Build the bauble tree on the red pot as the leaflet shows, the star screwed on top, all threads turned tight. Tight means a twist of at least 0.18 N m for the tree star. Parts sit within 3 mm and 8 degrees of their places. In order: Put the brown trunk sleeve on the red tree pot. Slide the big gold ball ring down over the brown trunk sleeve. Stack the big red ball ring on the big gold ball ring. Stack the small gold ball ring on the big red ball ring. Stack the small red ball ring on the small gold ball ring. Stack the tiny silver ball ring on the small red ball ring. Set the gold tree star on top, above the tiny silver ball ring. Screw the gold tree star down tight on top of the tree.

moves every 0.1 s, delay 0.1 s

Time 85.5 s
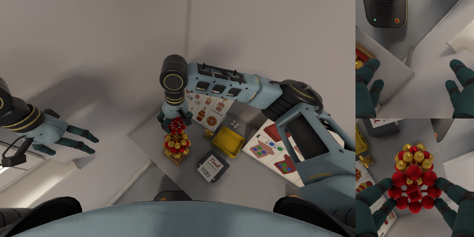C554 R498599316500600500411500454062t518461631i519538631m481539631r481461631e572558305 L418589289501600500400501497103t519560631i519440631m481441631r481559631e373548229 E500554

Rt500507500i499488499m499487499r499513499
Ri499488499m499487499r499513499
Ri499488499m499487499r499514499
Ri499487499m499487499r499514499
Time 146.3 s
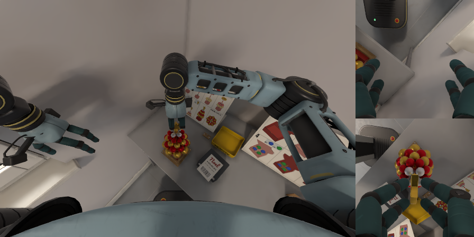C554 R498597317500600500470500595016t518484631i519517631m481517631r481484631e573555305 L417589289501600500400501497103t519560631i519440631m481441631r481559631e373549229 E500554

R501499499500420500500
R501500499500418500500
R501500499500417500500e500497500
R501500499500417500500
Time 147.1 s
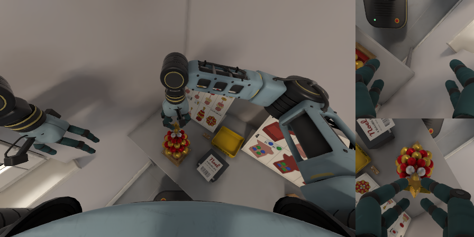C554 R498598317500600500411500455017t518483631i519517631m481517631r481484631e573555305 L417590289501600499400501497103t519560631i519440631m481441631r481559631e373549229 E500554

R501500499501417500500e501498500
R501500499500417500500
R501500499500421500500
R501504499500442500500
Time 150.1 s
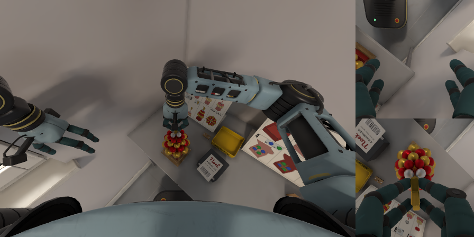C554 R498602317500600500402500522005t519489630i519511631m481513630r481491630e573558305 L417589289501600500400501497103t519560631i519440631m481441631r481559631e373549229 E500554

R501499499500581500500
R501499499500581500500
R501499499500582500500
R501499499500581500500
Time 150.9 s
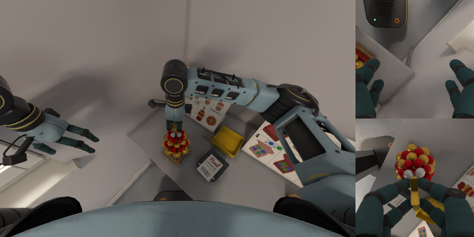C554 R498602316500600500538500592005t518488630i519510630m481513631r481492630e572560305 L417589289501600500400501497103t519560631i519440631m481441631r481559631e373549229 E500554

R501499500500545501500
R501499499500535501500
R501499499500524500500i500467478
hold
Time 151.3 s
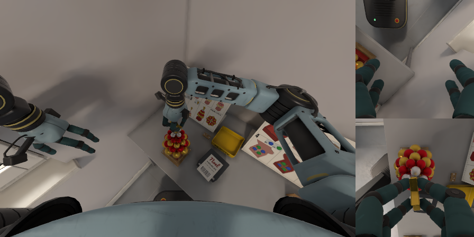C554 R498602317500600500570500571005t518488630i519509630m481513631r481492630e572561305 L417589289501600500400501497103t519560631i519440631m481441631r481559631e373549229 E500554

hold
hold
hold
hold
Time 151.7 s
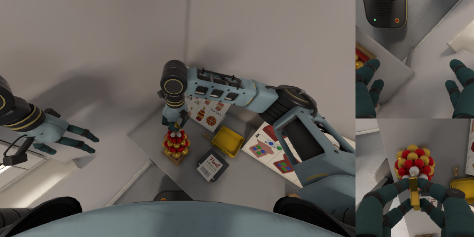C554 R498602317500600500575500566005t518488630i519509630m481513631r481492630e572561305 L417589289501600500400501497103t519560631i519440631m481441631r481559631e373549229 E500554

R502499500500506500500
R502499500500510500500
R501499499500511500500
R501499499
hold
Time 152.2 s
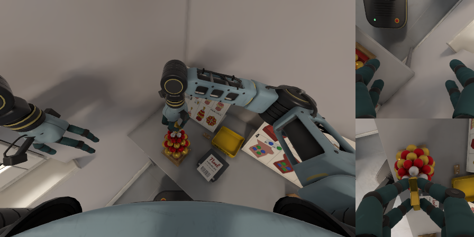C554 R498602317500600500580500560005t518488630i519509630m481513631r481492630e572562305 L417589289501600500400501497103t519560631i519440631m481441631r481559631e373549229 E500554

hold
hold
R501499499500506501500
R501499499500510501500
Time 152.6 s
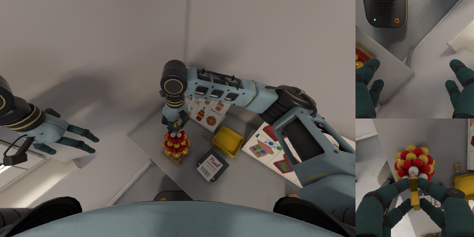C554 R498602316500600500581500559005t518488630i519509630m481513631r481492630e572562305 L417589289501600500400501497103t519560631i519440631m481441631r481559631e373549229 E500554

R501499500500510500500
R501498500500508500500i500469479m500463475r500531478
hold
hold
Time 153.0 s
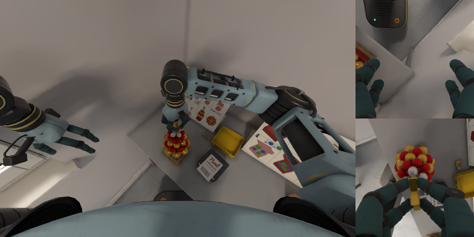C554 R498602317500600500585500552005t518487630i519509630m481513631r481492630e572562305 L417589289501600500400501497103t519560631i519440631m481441631r481559631e373549229 E500554

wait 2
R501498499501499500500t500513494i500483491m500479490r500517491
R501498499501497500500t500501500i500501500m500500499r500501500
R501498499500495500500t500498500i500502500m500502500r500498500
R501498499500494500500t500496500i500504500m500504500r500496500
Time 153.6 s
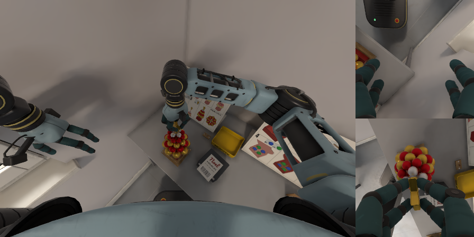C554 R498602317500600500584500554008t518486631i519511631m481515631r481491631e572562305 L417589289501600500400501497103t519560631i519440631m481441631r481559631e373549229 E500554

R501498499500493500500t500489500i500512500m500509500r500487500
R501498499500494500500t501475500i500526500m500522500r500472499
R502496499500495500500t501473500i500529500m500525500r500467499e501493501
R501493499t501481500i500522500r500477500e503489501
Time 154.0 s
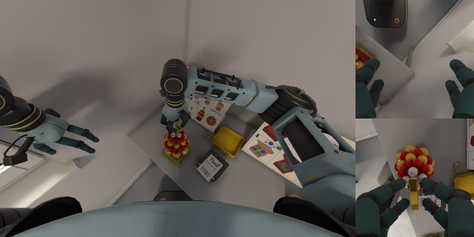C554 R498601317500600500580500560050t518465631i519531631m481532631r481468631e572561305 L417589289501600499400501497103t519560631i519440631m481441631r481559631e373548229 E500554

R501486499t500492500e502481502
R501479499e501478502
R501470499r500499500e501470502
R502463498e500466501
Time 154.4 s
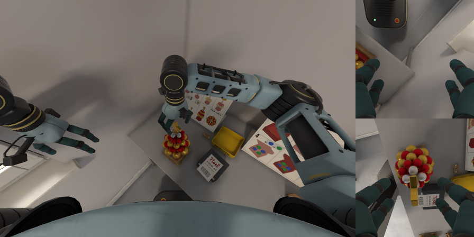C554 R498597317500600500579500561069t519456631i519542631m481542631r481457631e572555305 L417589289501600500400501497103t519560631i519440631m481441631r481559631e373548229 E500554

R505457496i500501500e504460498 Le499499501
R511455493e508460496
R522462486e522463491
R535470478e535470486
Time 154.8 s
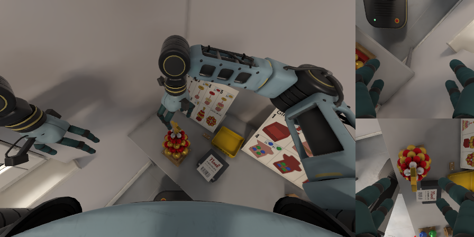C554 R499585316500600501579500561070t519456631i519543631m481543631r481457631e575543304 L417590289501600499400501497103t519560631i519440631m481441631r481559631e373548229 E500554

R550479470
R560486464
R560494464
R553502468
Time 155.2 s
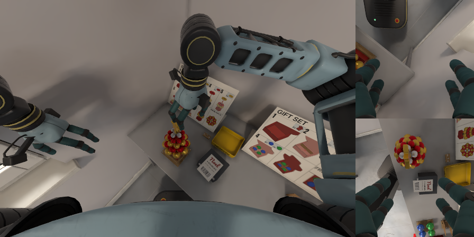C554 R513578307499600501579500561070t519456631i519543631m481543631r481457631e591538298 L417589289501600500400501497103t519560631i519440631m481441631r481559631e373548229 E500554

R538511476
R524517485
R513515492
R506510496
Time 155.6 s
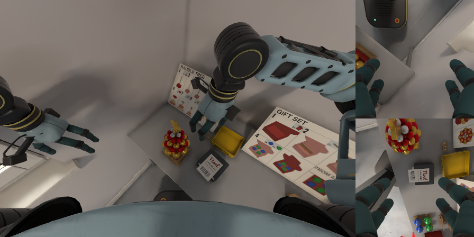C554 R525581300500600501579500561070t519456631i519543631m481543631r481457631e600541293 L417589290501600500400501497103t519560631i519440631m481441631r481559631e373548229 E500554

hold
hold
hold
hold
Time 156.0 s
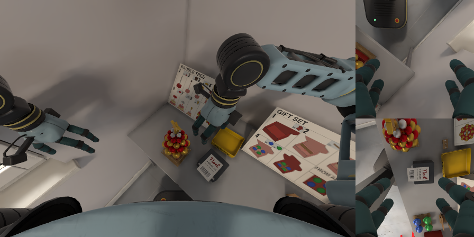C554 R526582300500600500579500561070t519456631i519543631m481543631r481457631e600542292 L417589290501600499400501497103t519560631i519440631m481441631r481559631e373548229 E500554

hold
hold
hold
hold
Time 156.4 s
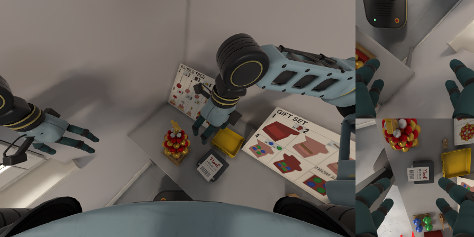C554 R526582300500600500579500561070t519456631i519543631m481543631r481457631e600542292 L417589290501600500400501497103t519560631i519440631m481441631r481559631e373548229 E500554

hold
hold
hold
hold
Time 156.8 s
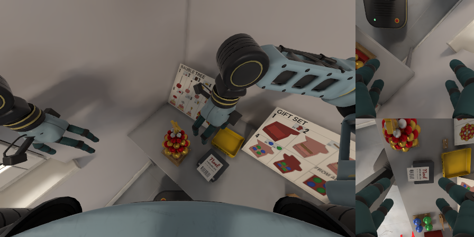C554 R526582300500600500579500561070t519456631i519543631m481543631r481457631e600542292 L417589290501600500400501497103t519560631i519440631m481441631r481559631e373548229 E500554

done
